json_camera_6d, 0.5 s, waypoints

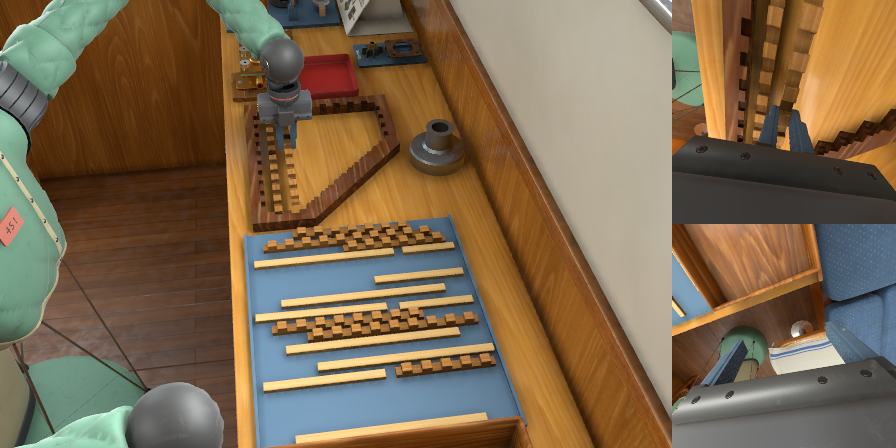R -147 338 793, 0 71 70, 2 70 -71, 110. L -108 -179 1565, 0 72 70, 99 -9 9, 15. Base. Camera 1871, 0 -71 -70
{"right": {"position": [-0.147, 0.338, 0.793], "rotation": [1.000, -0.015, 0.018, 0.023, 0.702, -0.712], "gripper": 0.110}, "left": {"position": [-0.108, -0.179, 1.565], "rotation": [-0.131, -0.691, 0.711, 0.991, -0.091, 0.093], "gripper": 0.015}, "base": [0.000, 0.000, 0.000]}

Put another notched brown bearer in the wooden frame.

{"right": {"position": [-0.147, 0.338, 0.793], "rotation": [1.000, -0.014, 0.018, 0.023, 0.701, -0.712], "gripper": 0.110}, "left": {"position": [-0.108, -0.178, 1.568], "rotation": [-0.130, -0.692, 0.710, 0.991, -0.091, 0.093], "gripper": 0.000}, "base": [0.000, 0.000, 0.001]}
